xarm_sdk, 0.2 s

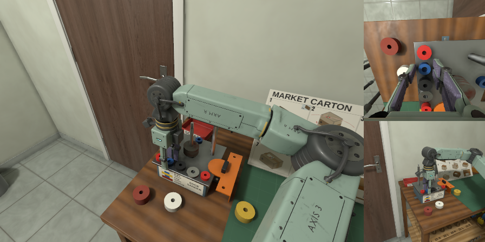R 591 219 105, 0 0 -100, 99 -14 0, 40. Base. Head 22 35. Camera 238 33 545, 76 30 -58, 37 -93 0
arm.set_servo_cartesian([591.0, 218.7, 105.2, 179.9, 0.0, 81.8])
arm.set_gripper_position(281)
base.move(0.0, 0.0, 0.0)
head.move(21.7, 35.4)

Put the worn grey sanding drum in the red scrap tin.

arm.set_servo_cartesian([591.0, 218.7, 108.3, 179.9, 0.0, 81.3])
arm.set_gripper_position(465)
base.move(-0.1, 0.0, 0.0)
head.move(21.6, 35.4)
